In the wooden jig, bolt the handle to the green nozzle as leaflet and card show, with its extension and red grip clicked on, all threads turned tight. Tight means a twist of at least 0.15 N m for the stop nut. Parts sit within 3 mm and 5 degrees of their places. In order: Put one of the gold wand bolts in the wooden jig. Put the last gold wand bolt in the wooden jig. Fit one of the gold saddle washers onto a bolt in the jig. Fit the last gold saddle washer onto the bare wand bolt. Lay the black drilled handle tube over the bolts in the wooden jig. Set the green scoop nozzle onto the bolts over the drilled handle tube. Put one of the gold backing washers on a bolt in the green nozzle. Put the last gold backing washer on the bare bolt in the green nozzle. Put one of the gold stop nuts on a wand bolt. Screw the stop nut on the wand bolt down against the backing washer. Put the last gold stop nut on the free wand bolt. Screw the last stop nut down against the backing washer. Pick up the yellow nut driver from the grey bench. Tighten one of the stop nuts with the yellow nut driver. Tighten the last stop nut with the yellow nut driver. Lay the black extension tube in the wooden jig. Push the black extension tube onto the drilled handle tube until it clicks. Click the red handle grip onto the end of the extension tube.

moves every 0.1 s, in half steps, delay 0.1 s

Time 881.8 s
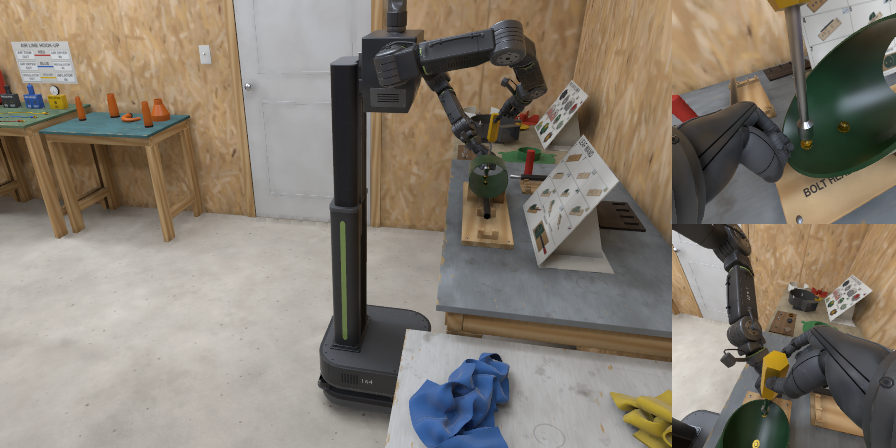C526 R636608680451585521539500592014t516521605i517557605m505538552r491536547l481536542e608536600 L632661688489587451404502527000t517463568i515461604m505464563r491466555l481468550e597586778

R496504498
R498504498 L498504498
R498506498 Li498492502
R498506498
R498506498
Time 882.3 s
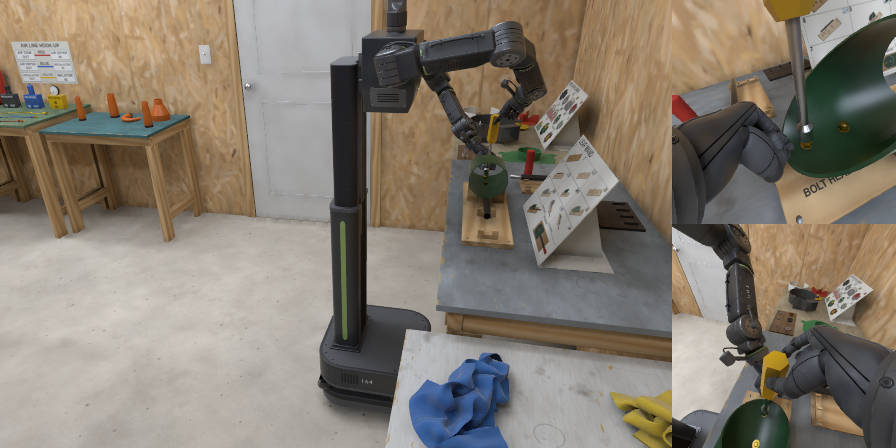C526 R635610680451585521539500592014t516521605i517557605m505538552r491536547l481536542e608537600 L632661688489587451404502527000t517463568i515460604m505464563r491466555l481468550e597586778

R498504498 L498502498
R498502498
L498504498
R498500498
hold
L498502498
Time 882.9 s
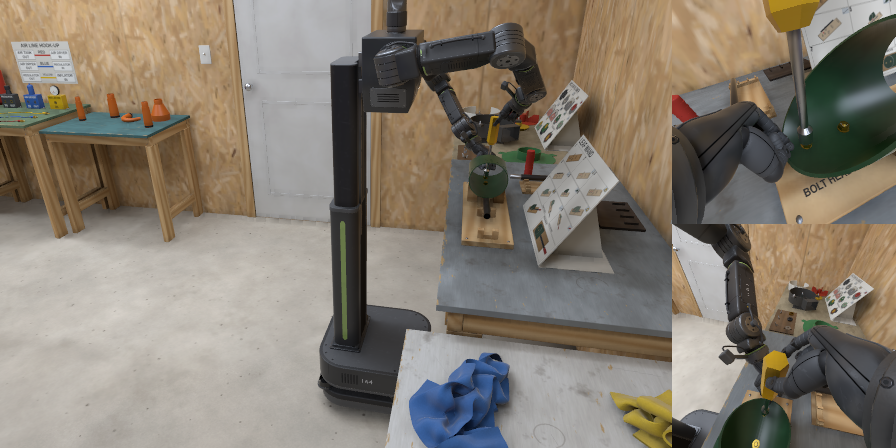C526 R635611680451585521539500592014t516521605i517557605m505538552r491536547l481536542e608538600 L632661688489587451404502527000t517463568i514460605m505464563r491466555l481468550e597586778

hold
L498504498
hold
R498500498
L498502498
R498502498
R498502498
R498502498 L498504498
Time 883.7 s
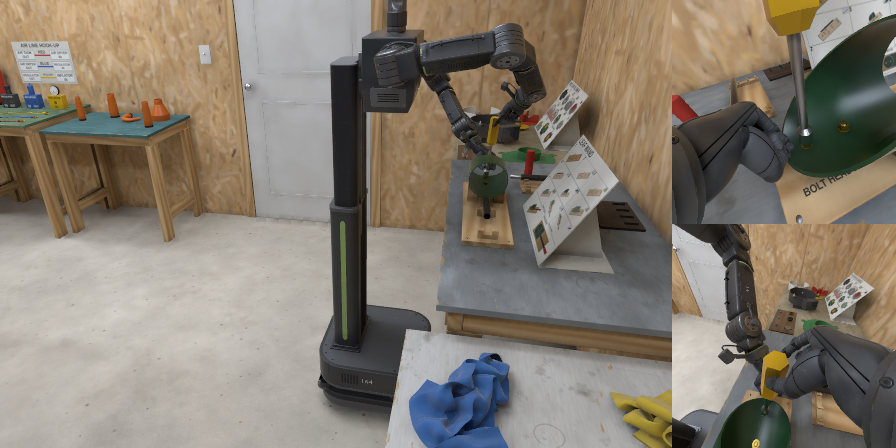C526 R635611680451585521539500592014t516521605i517557605m505538552r491536547l481536542e608538600 L632661688489587451404502527000t517463568i514460605m505464563r491466555l481468550e597586778

R498502498
R498502498
R498502498
R498502498
R498502498
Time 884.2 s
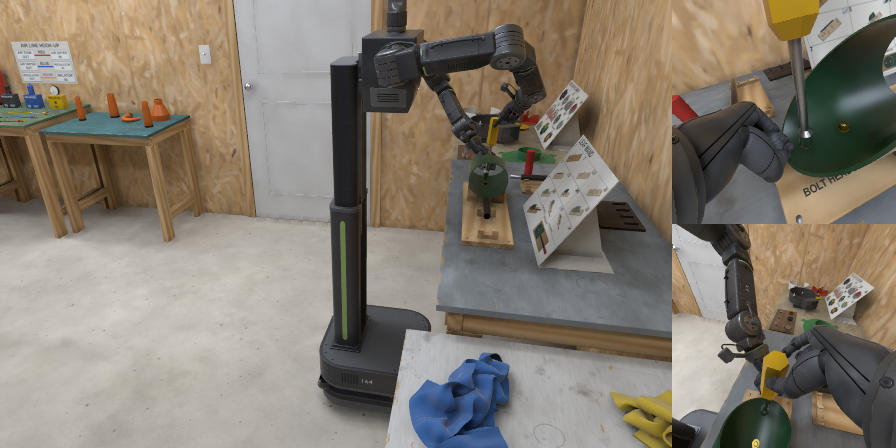C526 R635612680451585521539500592014t517521605i517557605m505538552r491536547l481536542e608539600 L632661688489587451404502527000t517463568i514460605m505464563r491466555l481468550e597586778

Rt502527489i499475490
R496504498
hold
R498502498t503527490i493473488 L498502498
R498502498
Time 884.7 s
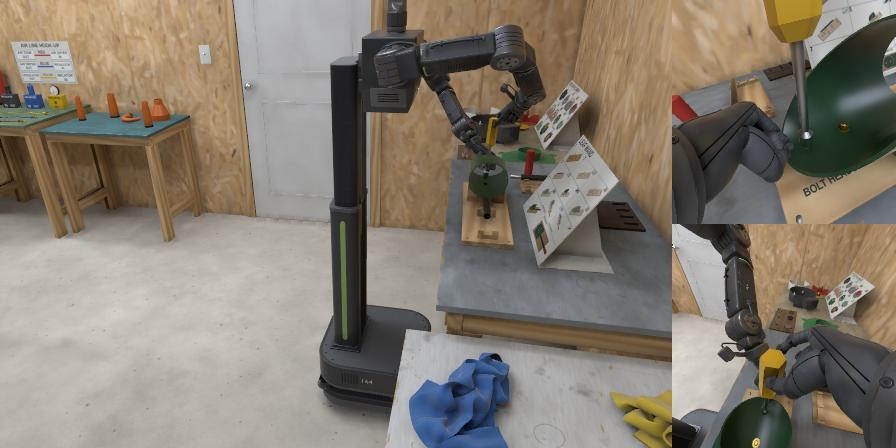C526 R635613680451585521539500592013t518521604i526556605m505538552r491536547l481536542e608539600 L632661688489587451404502527000t517463568i514460605m505464563r491466555l481468550e597586778

R498502498502498498500
R498498498500500500500i501475490 L500504498
R498500498500500500500i503476491
hold
Rt506528488
Rt506528489
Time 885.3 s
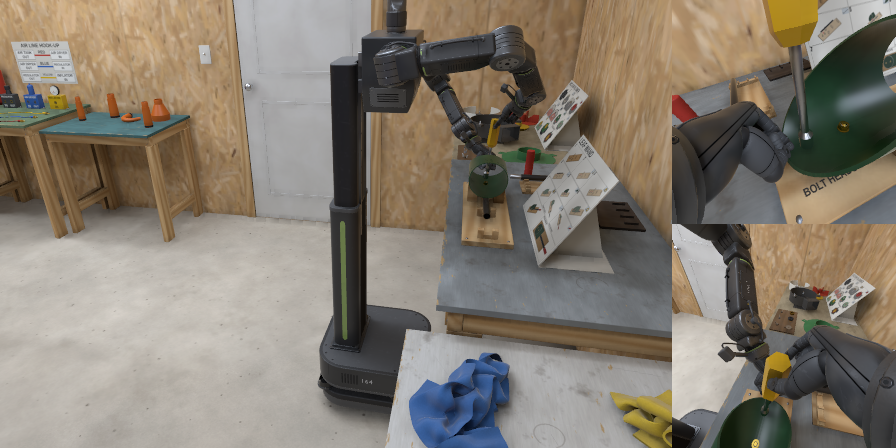C526 R635613681451585521539500592013t514522604i512557605m505538552r491536547l481536542e609540600 L632661688489587451404502527000t517463568i514459605m505464563r491466555l481468550e597586778

hold
Rt505529488i504475491
R496500498t506540479i507464482
R492500498t507541477i508463480
R490500498t508542476i509462479
R488500500t507541477i508461479
R488500500
R488500500i509460478
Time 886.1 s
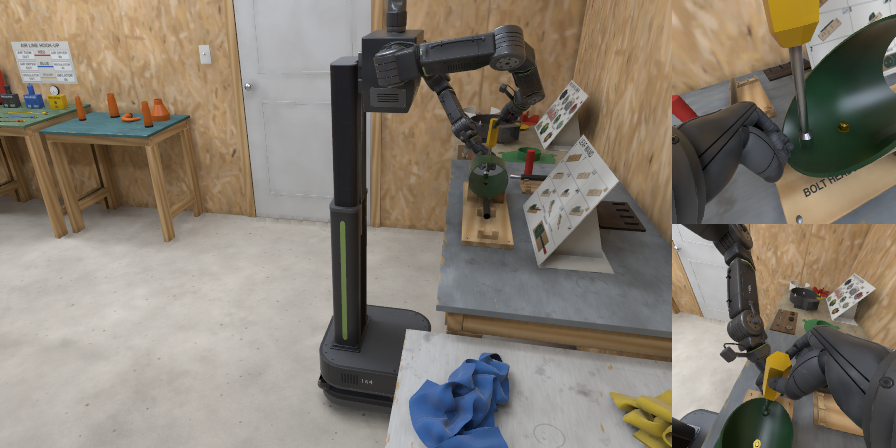C526 R634613681451585521539500592012t514523604i512558605m505538552r491536547l481536542e608539600 L632661688489587451404502527000t517463568i514460605m505464563r491466555l481468550e597586778

R490502500
R490502500
R488502500
R488500500
R488500500
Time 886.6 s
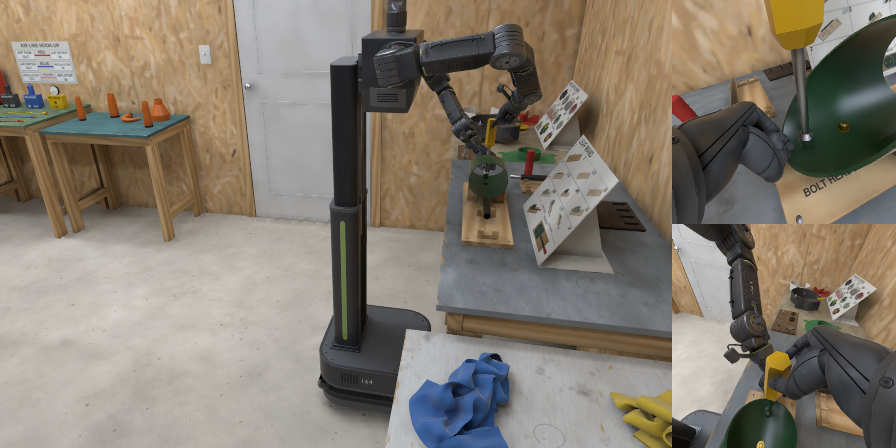C526 R632613681451585521539499592012t513523604i512558605m505538552r491536547l481536542e608539599 L632661688489587451404502527000t517463568i514460605m505464563r491466555l481468550e597586778

R488500500
hold
hold
hold
Rt506540478
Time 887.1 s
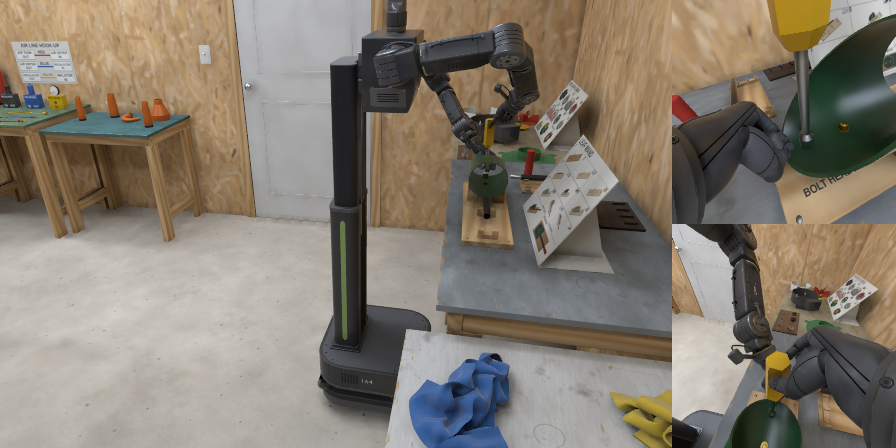C526 R631613682451585521539499592012t513523604i512558605m505538552r491536547l481536542e608538599 L632661688489587451404502527000t517463568i514460605m505464563r491466555l481468550e597586778

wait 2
R498502498500502500500
R496500498500506500500
R496500498500512500500
R496500498500516500500
R496500498500516500500
